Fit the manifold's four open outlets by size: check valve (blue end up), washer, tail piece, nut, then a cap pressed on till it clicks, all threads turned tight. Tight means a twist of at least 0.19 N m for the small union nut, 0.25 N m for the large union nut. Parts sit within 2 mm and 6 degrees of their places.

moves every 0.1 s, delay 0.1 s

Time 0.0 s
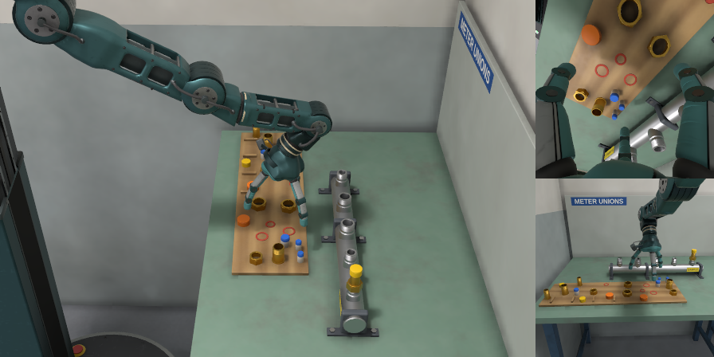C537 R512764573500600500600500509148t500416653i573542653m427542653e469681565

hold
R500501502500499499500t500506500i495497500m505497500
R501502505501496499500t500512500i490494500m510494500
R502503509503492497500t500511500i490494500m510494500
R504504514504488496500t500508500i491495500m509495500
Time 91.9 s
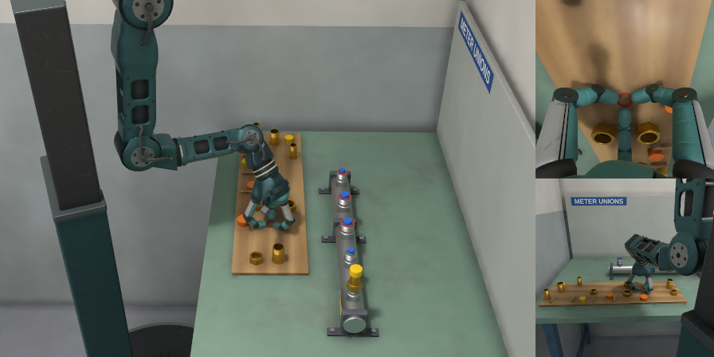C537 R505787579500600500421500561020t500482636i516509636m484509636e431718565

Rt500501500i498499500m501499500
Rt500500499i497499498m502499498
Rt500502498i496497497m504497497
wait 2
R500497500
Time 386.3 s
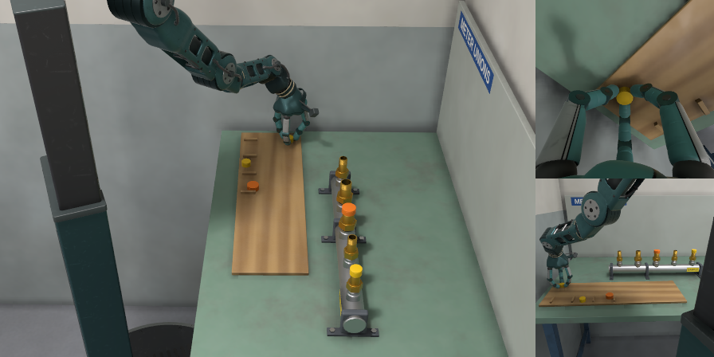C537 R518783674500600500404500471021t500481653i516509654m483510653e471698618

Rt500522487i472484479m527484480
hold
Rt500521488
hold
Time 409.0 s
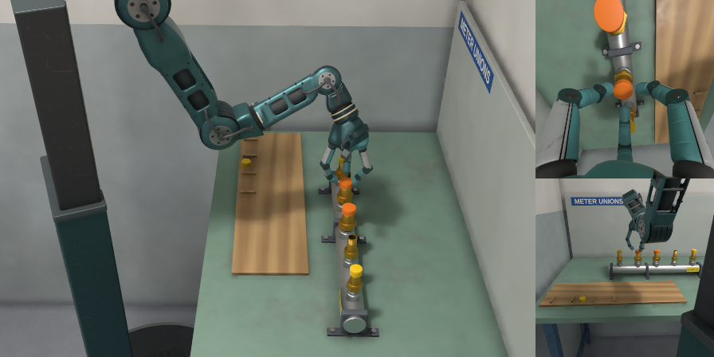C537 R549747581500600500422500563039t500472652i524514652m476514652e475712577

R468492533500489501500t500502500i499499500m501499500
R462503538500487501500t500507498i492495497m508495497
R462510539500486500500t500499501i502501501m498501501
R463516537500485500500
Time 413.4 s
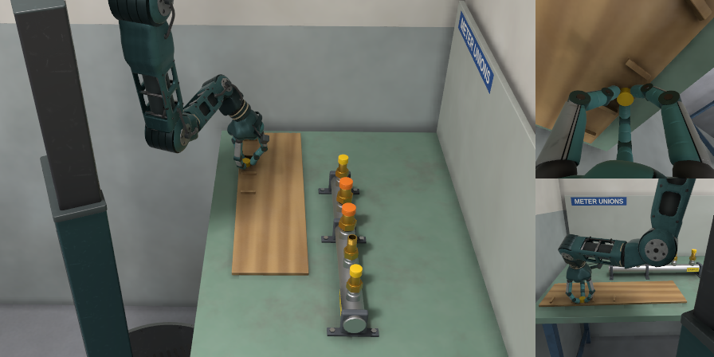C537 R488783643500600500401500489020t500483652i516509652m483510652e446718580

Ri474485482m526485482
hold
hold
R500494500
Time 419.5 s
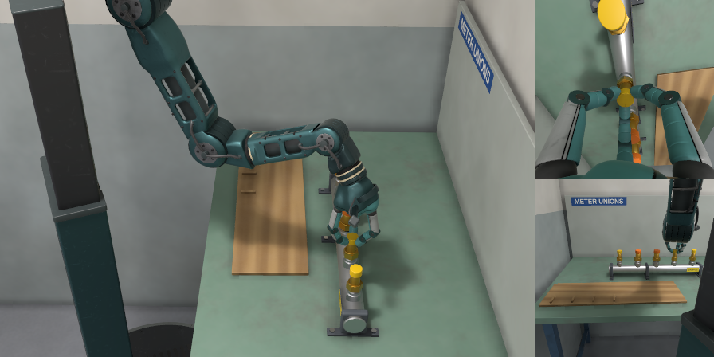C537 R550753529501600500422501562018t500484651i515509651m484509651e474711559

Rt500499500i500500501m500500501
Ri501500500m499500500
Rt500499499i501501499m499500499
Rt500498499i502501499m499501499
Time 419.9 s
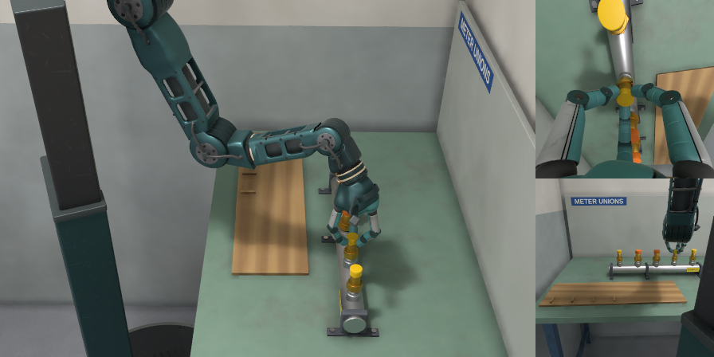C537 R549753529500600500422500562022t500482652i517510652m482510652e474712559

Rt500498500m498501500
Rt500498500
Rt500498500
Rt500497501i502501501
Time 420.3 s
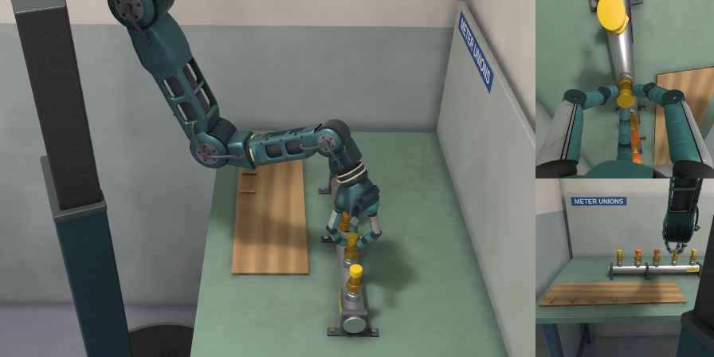C537 R550754529500600500422500562026t500480651i519511651m481511651e474712559

Rt500497501m499501501
Ri502501501
Rt500498501m499501501
R500499500
R500493500
R498486501t500497500i503502500m497502500
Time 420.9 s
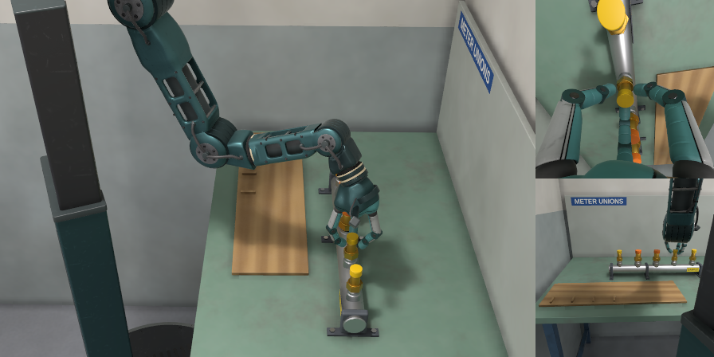C537 R550753529500600500422500562032t500476653i521512652m479512652e474712559

R491479504t500492500i508504500m493504500
R481475508t500487500i512507500m488507500
R467475513t500484500i515508500m486508500
R456477516t500483500i516509500m484509500
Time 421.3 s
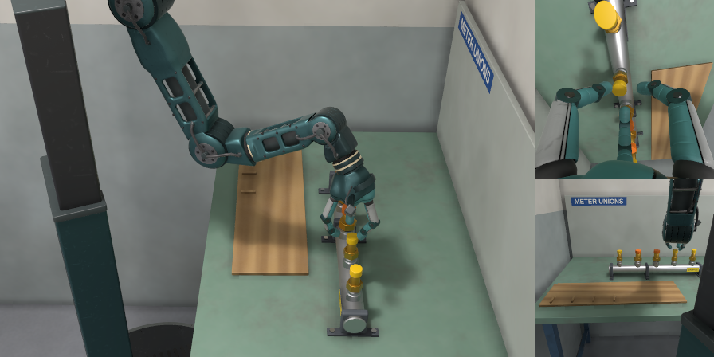C537 R546746531500600500422500562047t500467653i527516652m473516652e473712560

R452481518t500485500i514508500m486508500
R454484518
R461489515
R468492512
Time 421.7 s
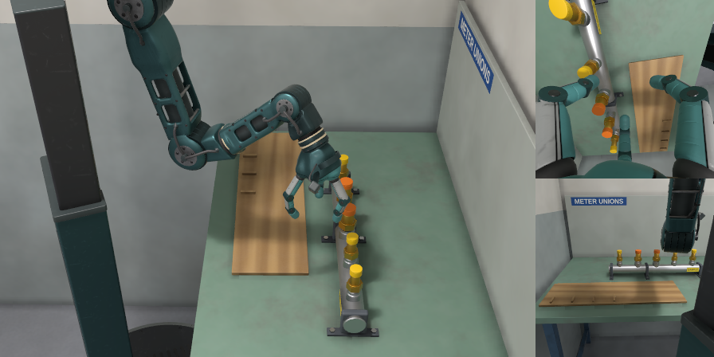C537 R527737538501600500422501562086t500448653i544526652m456526653e460716564

R478495508
R486496505
R494498503
hold
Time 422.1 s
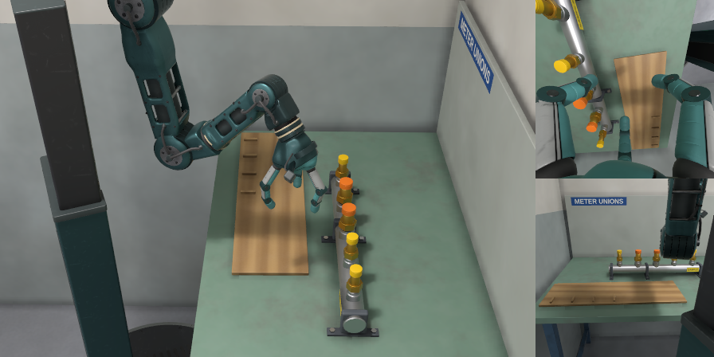C537 R517734541501600500422500562089t500447653i546526652m454526652e453718566

hold
hold
hold
hold
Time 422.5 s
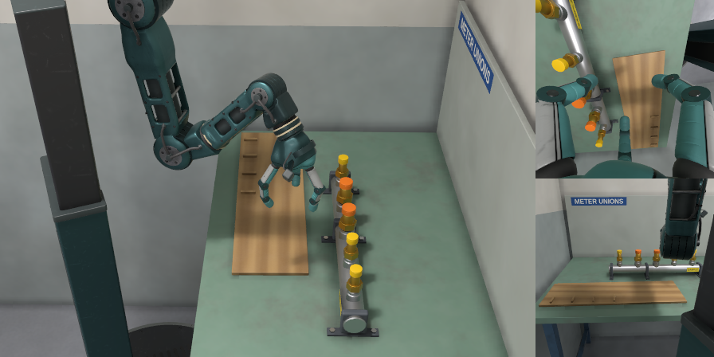C537 R517734542500600500422500562089t500447653i546526652m454526652e453718566

hold
hold
hold
hold
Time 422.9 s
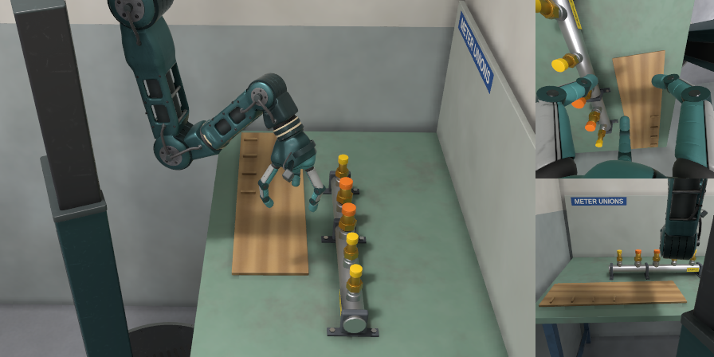C537 R517734542500600500422500562089t500447653i546526652m454526652e453718566

hold
hold
hold
hold
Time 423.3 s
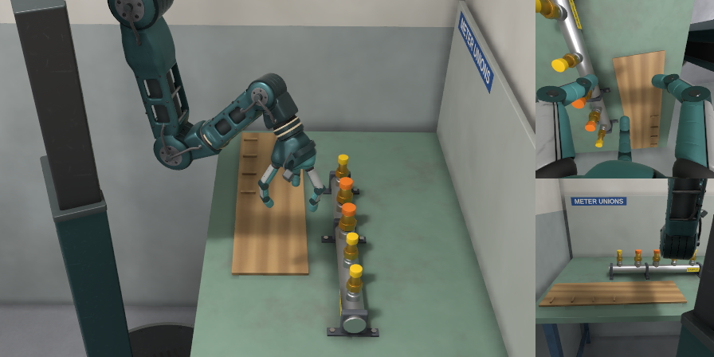C537 R517734542500600500422500562089t500447653i546526652m454526652e453718566

done
